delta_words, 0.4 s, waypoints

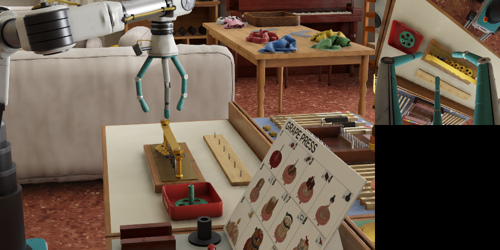R -70 395 1631, 0 100 0, -18 0 98, 89, tips 0 -51 199, 44 26 199, -44 25 199. Camera 616, 0 26 97, 100 2 0

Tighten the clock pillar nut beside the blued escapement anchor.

R left 8 up 12 away 4 tipaway 0 open 1t500500500i500500500m500500500
